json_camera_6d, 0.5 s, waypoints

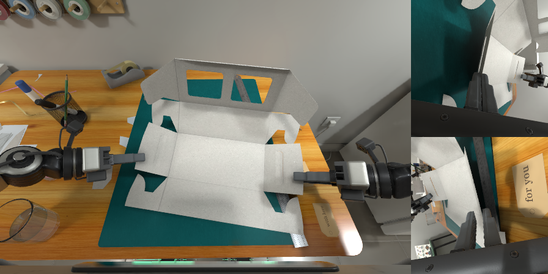R 233 100 431, -79 11 60, 59 38 71, 12. L -170 53 450, 80 -1 60, 58 -21 -79, 0. Base. Head 0 54. Camera 1214, 0 -58 -81
{"right": {"position": [0.233, 0.100, 0.431], "rotation": [0.154, -0.918, 0.364, 0.593, 0.381, 0.710], "gripper": 0.012}, "left": {"position": [-0.170, 0.053, 0.450], "rotation": [-0.134, -0.977, 0.167, 0.581, -0.214, -0.785], "gripper": 0.000}, "base": [0.000, 0.000, 0.000], "head": [-0.002, 0.951]}

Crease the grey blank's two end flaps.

{"right": {"position": [0.224, 0.092, 0.418], "rotation": [0.153, -0.918, 0.366, 0.679, 0.367, 0.637], "gripper": 0.000}, "left": {"position": [-0.170, 0.053, 0.450], "rotation": [-0.134, -0.977, 0.165, 0.581, -0.212, -0.786], "gripper": 0.000}, "base": [0.000, 0.000, 0.000], "head": [-0.001, 0.950]}
